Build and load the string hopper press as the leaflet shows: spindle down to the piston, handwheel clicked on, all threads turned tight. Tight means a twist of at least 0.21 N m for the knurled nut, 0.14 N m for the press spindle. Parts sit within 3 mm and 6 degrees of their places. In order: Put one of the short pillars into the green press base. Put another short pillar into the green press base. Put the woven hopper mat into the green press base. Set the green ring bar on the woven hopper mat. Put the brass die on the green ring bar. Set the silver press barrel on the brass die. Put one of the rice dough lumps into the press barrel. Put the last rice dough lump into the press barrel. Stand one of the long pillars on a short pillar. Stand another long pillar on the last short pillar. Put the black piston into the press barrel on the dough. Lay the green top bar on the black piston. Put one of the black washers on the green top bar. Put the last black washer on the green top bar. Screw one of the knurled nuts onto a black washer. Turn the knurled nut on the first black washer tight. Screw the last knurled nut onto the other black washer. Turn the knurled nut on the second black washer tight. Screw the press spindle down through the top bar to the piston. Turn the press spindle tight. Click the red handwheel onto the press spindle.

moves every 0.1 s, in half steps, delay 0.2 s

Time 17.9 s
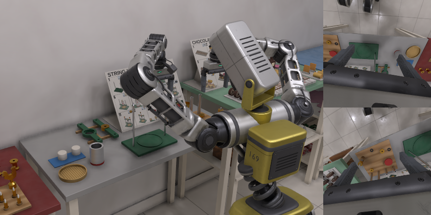C525 R562648628500600500412500453110e633605631 L497638571500600500412500452110e484593500

hold
R500494500 L500494500
R500480500e500482500 L500480500e500482500
R500464500e500464500 L500464500e500464500
R500454500e500456500 L500454500e500456500
R500456500e500458500 L500456500e500458500
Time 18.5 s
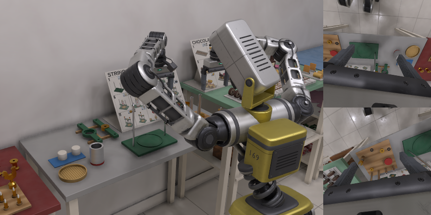C525 R562644628500600500412500453110e633601631 L497633571500600500412500452110e485589501

R500462500e500460500 L500464500e500460500
R500478500e501470501 L500478500e499470499
hold
hold
